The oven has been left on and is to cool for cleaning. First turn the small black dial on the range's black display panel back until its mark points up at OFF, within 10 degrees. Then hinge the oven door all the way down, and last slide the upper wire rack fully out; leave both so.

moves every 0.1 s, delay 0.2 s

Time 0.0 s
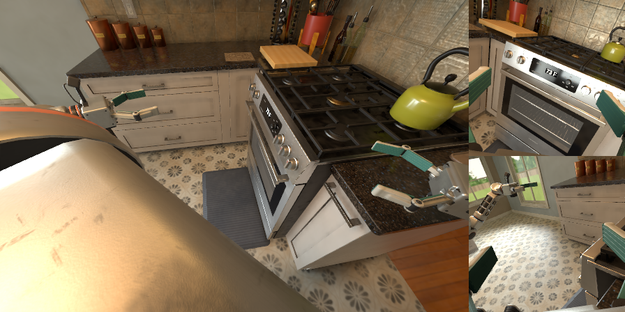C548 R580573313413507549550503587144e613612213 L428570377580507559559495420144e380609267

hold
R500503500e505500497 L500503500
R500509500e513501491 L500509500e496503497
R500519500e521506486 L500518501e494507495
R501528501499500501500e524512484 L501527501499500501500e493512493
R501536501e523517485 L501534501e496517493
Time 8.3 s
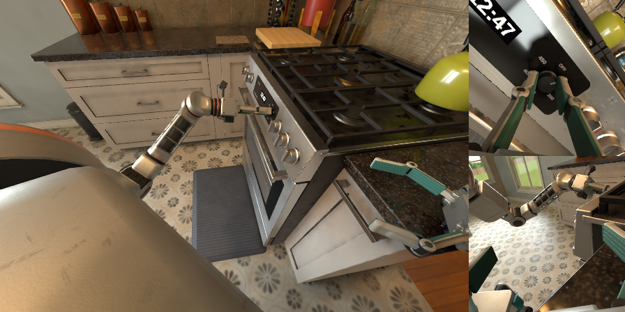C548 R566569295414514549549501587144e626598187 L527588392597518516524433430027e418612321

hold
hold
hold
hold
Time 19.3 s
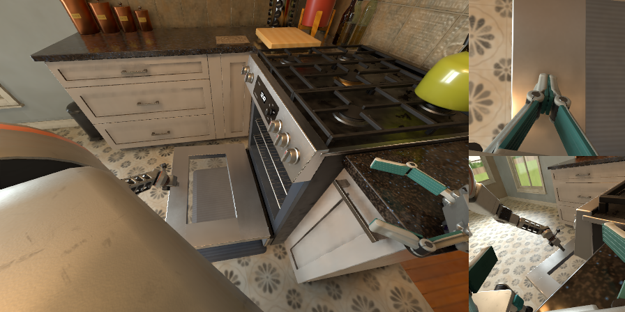C548 R566569295414514548549501587144e626597187 L404728395503590543600497499000e391609306

L499493500
L500478500
L500475500
L501481500
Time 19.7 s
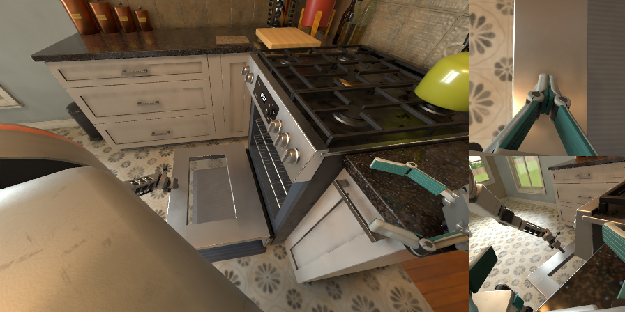C548 R566569295414514549549501587144e626598187 L403731394502590543600498499000e396612308

hold
hold
hold
hold
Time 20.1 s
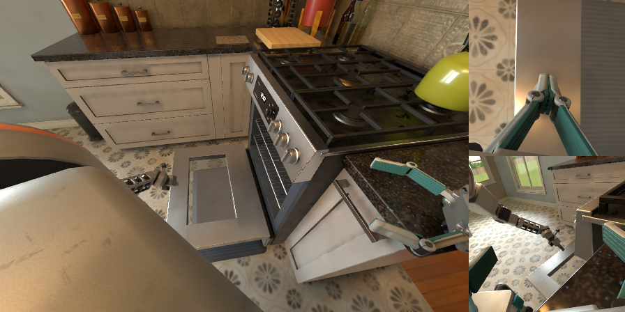C548 R566569295414514549549501587144e626598187 L403725394502590544600498500000e389609305

hold
hold
L499500500
hold
L499500499
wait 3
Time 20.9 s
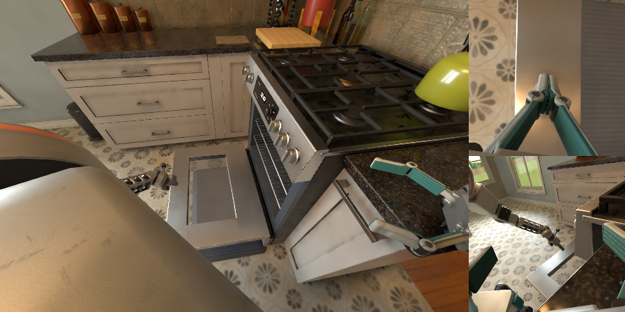C548 R566569295414514549549501587144e626598187 L403725394502590544600498500000e389609306

L508480501500500498534
L517461502500501494500
L531447503500501489500
L542448503499501484500
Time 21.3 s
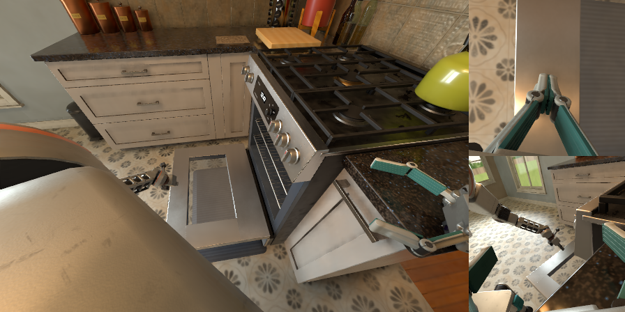C548 R566569294414514549549501587144e626597187 L404723394503590544600497500005e388608305

L553454503498502481500
L559458503498502480500
L564462502498502480500
L567465501497502480500
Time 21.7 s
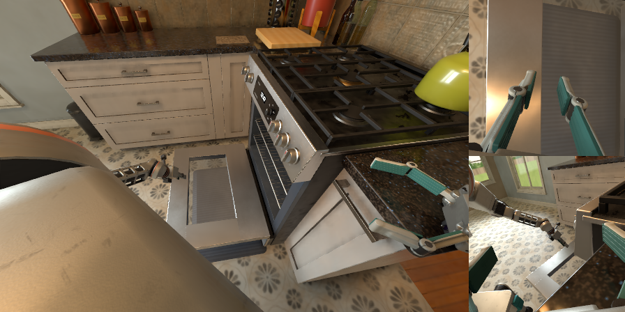C548 R566569295414514549549501587144e626598187 L417706396519588543598480499034e378601304

L567467501497502480500
L567469501497502480500
L568471500497502480500
L569471500497502481500
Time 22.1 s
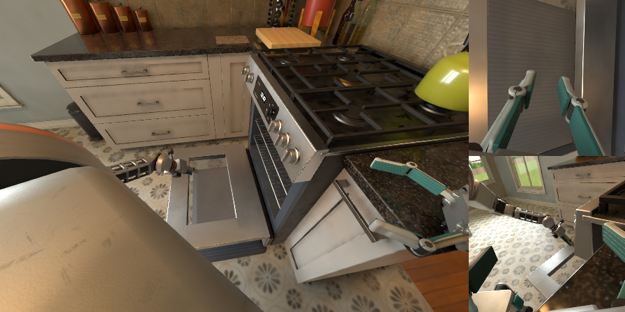C548 R566569295414514549549501587144e626598187 L438695397538583541591459498034e377599306

L569472499496503481500
L568473498496503481500
L568473498496503481500
L569474497495503482500
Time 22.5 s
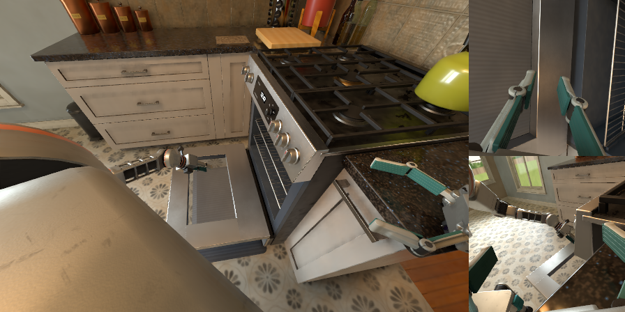C548 R566569295414514549549501587144e626597187 L460685397556574537580440497034e382602307

L569474497495503482500
L569475496495504482500
L568475496495504482500
L569475496495504483500
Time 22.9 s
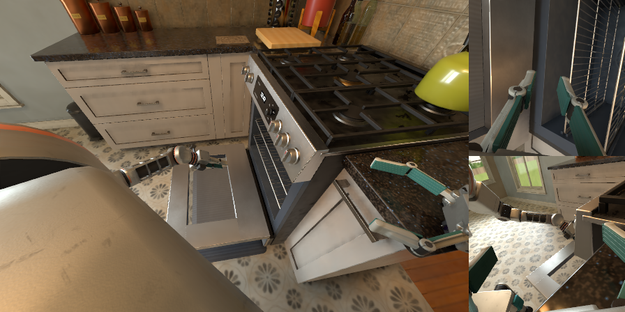C548 R566569295414514549549501587144e626598187 L483677396572562531566425499034e390607310

L569476496495504483500
L570478495494504483500
L570481496494504483500
L571484497494504484500
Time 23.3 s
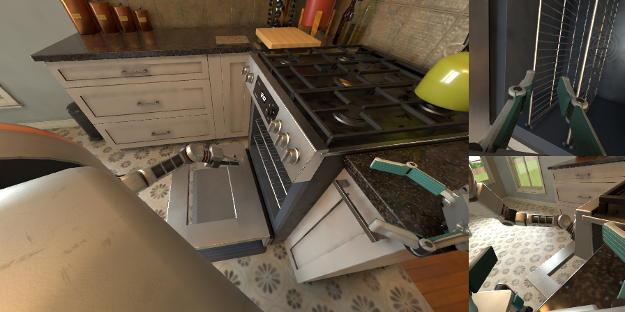C548 R566569295414514549549501587144e626598187 L505668395584548525550413500034e402613312

L571492500495504486500
L570500503496503490500
L564508506
L557513507
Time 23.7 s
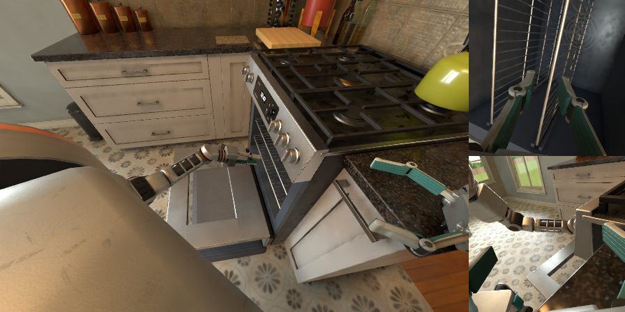C548 R566569295414514549549501587144e626597187 L528664395592534518534406504034e420617315

L546514506
L536513505
L523509503
hold
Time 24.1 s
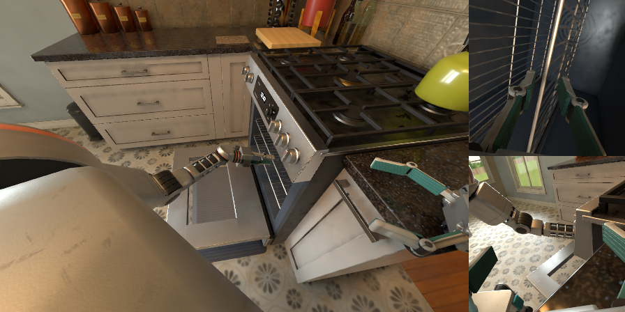C548 R566569295414514549549501587144e626597187 L546667397594530516530405505034e441615321

hold
hold
L500501501500500500500
hold
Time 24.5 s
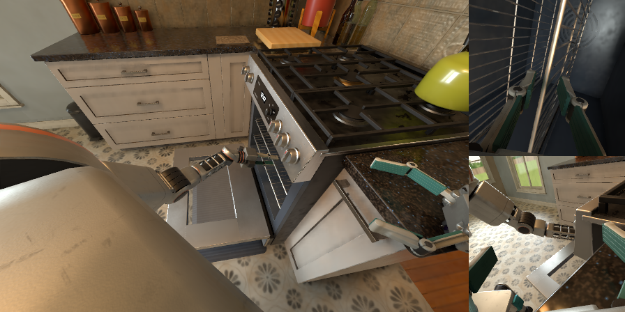C548 R566569295414514549549501587144e626597187 L550669398594531516530405505034e448613322

hold
L501501500
L501501500500500500466
hold
hold
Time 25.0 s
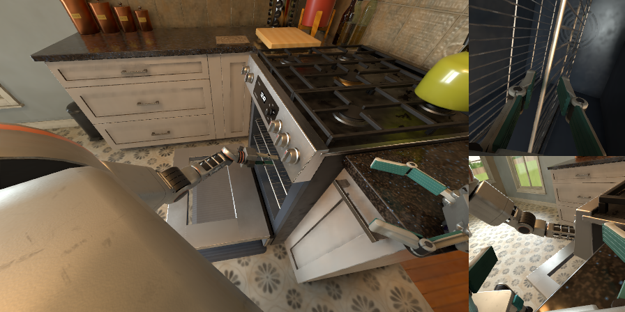C548 R566569295414514549549501587144e626598187 L550669398594531516530405505034e448613322

hold
hold
hold
L495500499
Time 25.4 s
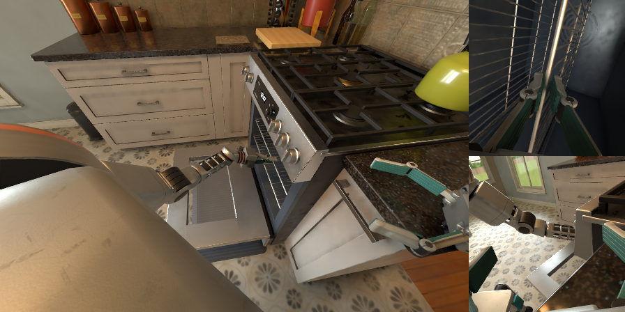C548 R566569295414514549549501587144e626597187 L550669398594530516530405505011e448613322

L485500498
L469500495
L454500493e452514485
L441500491e443514482
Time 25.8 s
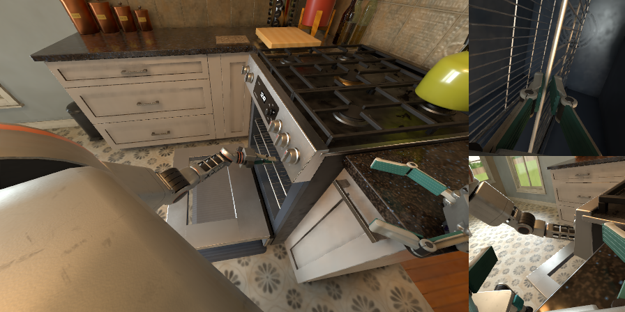C548 R566569294414514549549501587144e626597187 L548669397594529517529404505011e447613322

L433500490
L427500489
L425500488
L424500488
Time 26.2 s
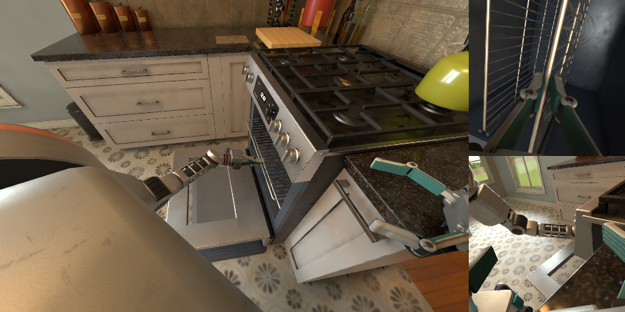C548 R566569294414514549549501587144e626597187 L530669394594529517528404505011e432618316

L424500488
L425500489
L426500489
L431500490
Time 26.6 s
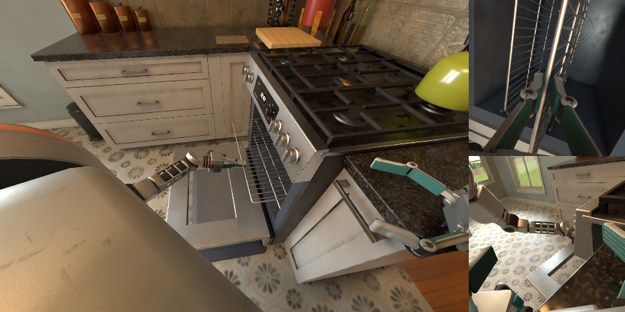C548 R566569294414514549549501587144e626597187 L506669390594528517528404505011e413618309

L438500491
L448500492e469490488
L460500494
L473500496
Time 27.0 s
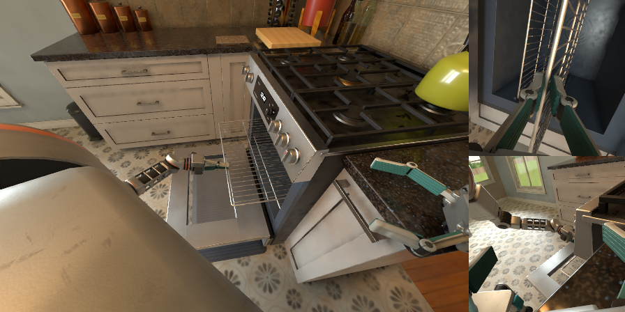C548 R566569294414514549549501587144e626597187 L484669386594528517528404505011e398615304

L485500498
hold
hold
hold
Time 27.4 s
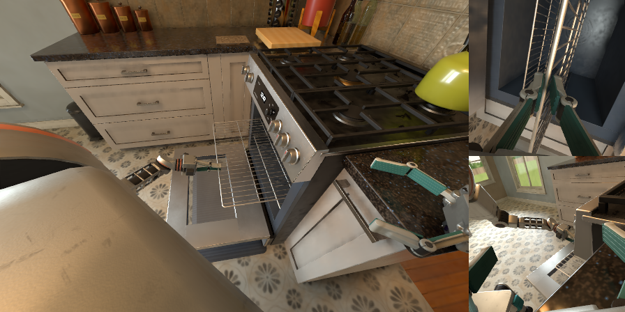C548 R566569294414514549549501587144e626597187 L476669385594529516528404505011e393613301

L495500500500500503535
L492499500
L485494499
L475488498
L466477500499500505500
L462464503499499508500
L471460505498500511500
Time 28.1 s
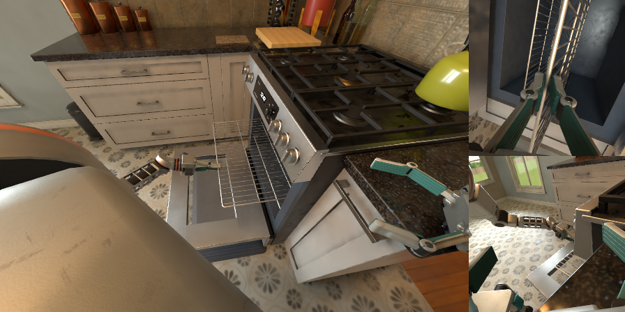C548 R566569294414515549550501587144e626597187 L474668384594530516529404505010e391612300

L480456509498500513500
L487453511498501512500
L493455512499501510500e476464515
L497469509499500506500
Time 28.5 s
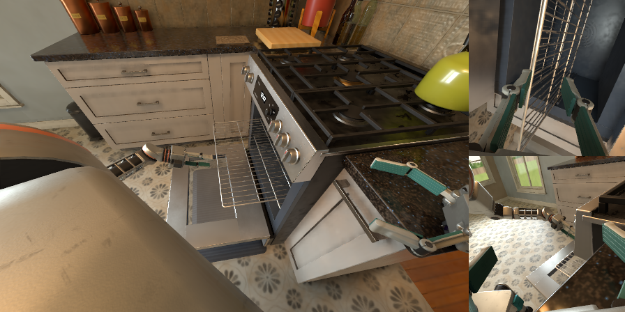C548 R566569295414514549549501587144e626598187 L463656386590540516539408507046e377602300

L499484505
hold
hold
hold
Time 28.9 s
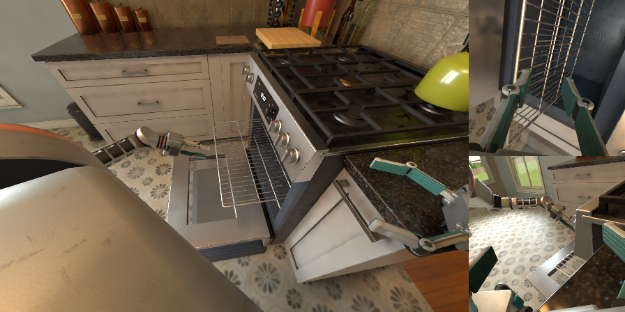C548 R566569295414514549549501587144e626598187 L461644389586548516547412508046e371592304

hold
hold
hold
L502500501
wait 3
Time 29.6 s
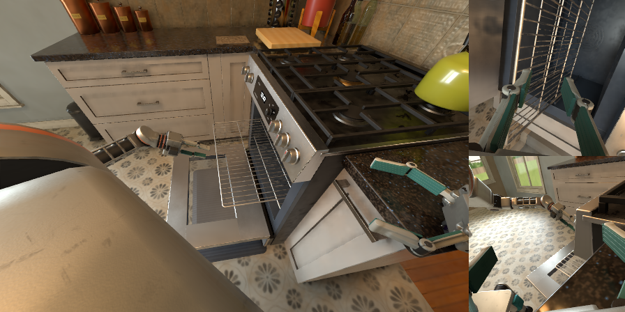C548 R566569295414514549549501587144e626597187 L461644389586548516547412508046e371592304

hold
hold
hold
hold
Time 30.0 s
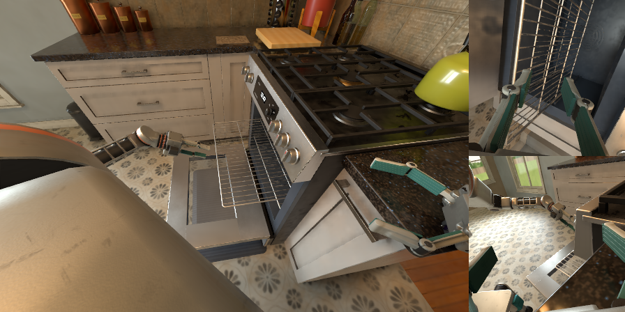C548 R566569295414514549549501587144e626598187 L461644389586548516547412508046e371592304

hold
hold
hold
hold
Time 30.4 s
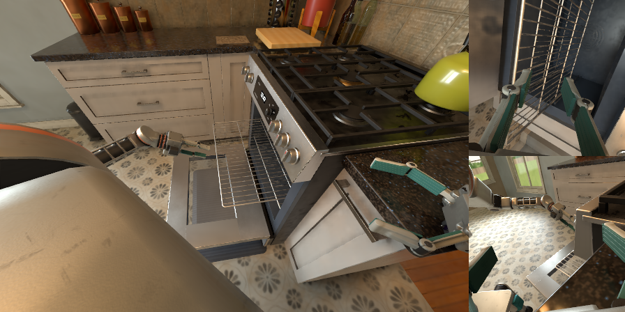C548 R566569295414514549549501587144e626598187 L461644389586548516547412508046e371592304

done
